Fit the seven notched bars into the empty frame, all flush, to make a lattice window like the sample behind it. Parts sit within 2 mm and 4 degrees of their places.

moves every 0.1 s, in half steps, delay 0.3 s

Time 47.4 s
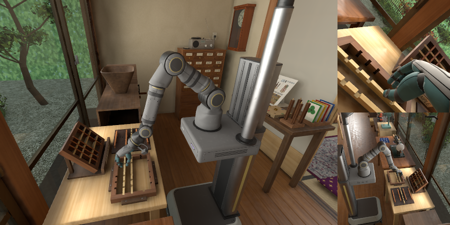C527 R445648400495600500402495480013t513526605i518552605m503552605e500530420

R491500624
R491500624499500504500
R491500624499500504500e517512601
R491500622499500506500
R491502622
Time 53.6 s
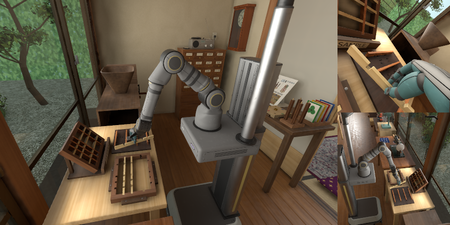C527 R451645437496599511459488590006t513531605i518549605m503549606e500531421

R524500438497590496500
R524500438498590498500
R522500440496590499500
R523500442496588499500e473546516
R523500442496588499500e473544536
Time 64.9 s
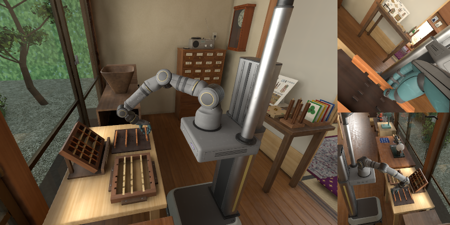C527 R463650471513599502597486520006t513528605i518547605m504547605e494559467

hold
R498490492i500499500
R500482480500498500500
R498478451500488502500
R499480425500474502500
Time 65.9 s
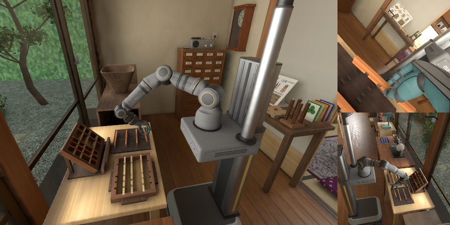C527 R463645460511599505594488533006t513528605i517547606m504547605e493554462

R498500374493424507500e489490437
R498500374491424508500
R498498374491424508500
R498498374489426506500
R496500374491426504500
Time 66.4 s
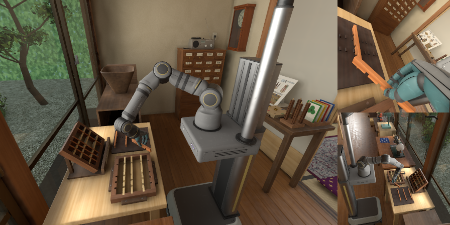C527 R462645431502600505560495580006t513528605i517547606m504547605e490548447

R497502376490426502500
R498506380490430502500
R499514394492448502500
R499522415494468501500
R497526447496486501500
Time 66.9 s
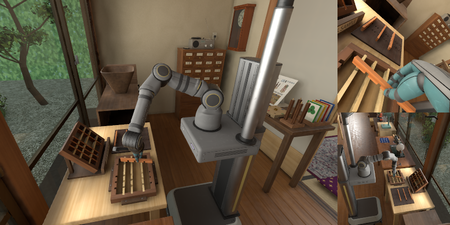C527 R462645402497600497506503600006t513528605i517547606m504547605e488548432

R499526476
R499518496
hold
hold
R500500502500500500500
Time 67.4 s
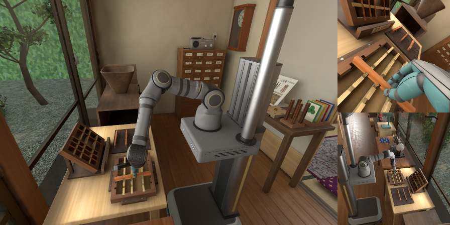C527 R461651384498600492480507598006t513528605i517547606m504547605e488553421

hold
hold
R500498500505498505500
R502496498508496509500
R501496496508496509500
hold
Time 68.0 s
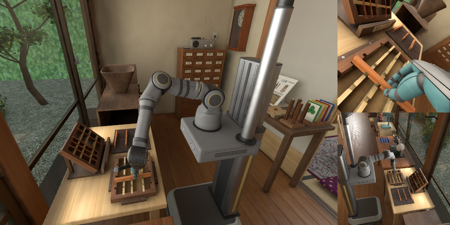C527 R461651384497600493480506598006t513528605i517547606m504547605e488553421

hold
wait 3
R501500504
hold
R501500504
hold
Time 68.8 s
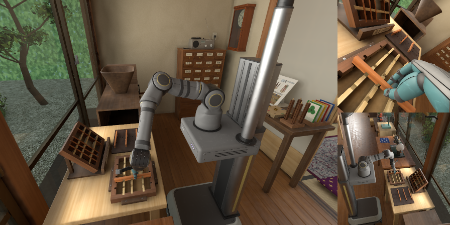C527 R461651384493600496478502598006t513528605i517547606m504547605e488553419

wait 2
R500502500500498502500
R500504500
R500506502
R500506502
R498506500
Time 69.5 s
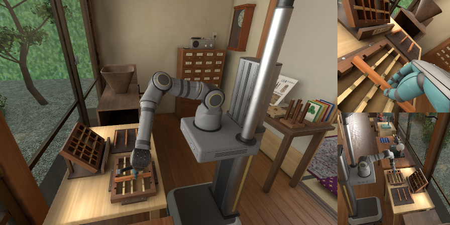C527 R462651384493600496477502597006t513528605i517547606m504547605e488554419

R500506500498500502500
R500506502499500504500
R502504502499500504500
hold
hold
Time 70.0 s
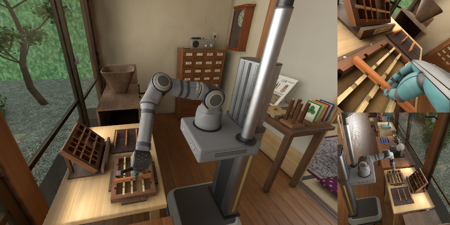C527 R462653384491600496477502597006t513528605i517547606m504547605e488554418

hold
R498500500
hold
R498502500
hold
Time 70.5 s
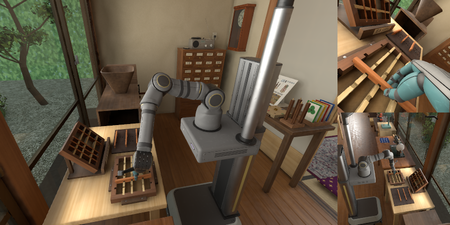C527 R462653384490599496477502597006t513528605i517547606m504547605e488554418

hold
hold
R500502502
hold
R500502502
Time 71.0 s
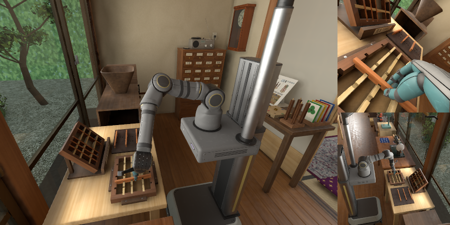C527 R461654384490599496477502597006t513528605i517547606m504547605e488555418

hold
hold
hold
R498498502
hold
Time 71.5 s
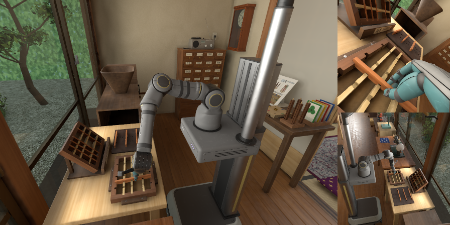C527 R462654384490599496477502597006t513528605i517547606m504547605e488555418

hold
R500500502
hold
hold
R500500500
hold
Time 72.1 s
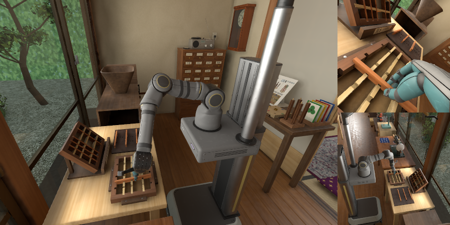C527 R461654384490599496477502597006t513528605i517547606m504547605e488555418

hold
R500498500
hold
hold
hold
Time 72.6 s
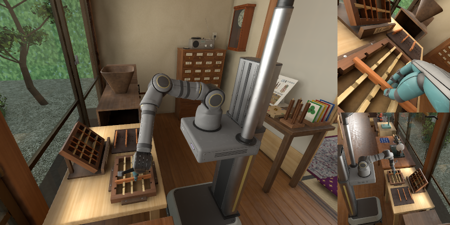C527 R462654384490599496477502597006t513528605i517547606m504547605e488555418

R500502502
R500504502e497508505
R500510502
R500514502
R500516500
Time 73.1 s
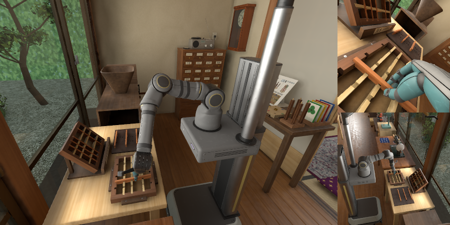C527 R462654384490599496477502597006t513528605i517547606m504547605e488555418

R500516500
hold
hold
hold
hold
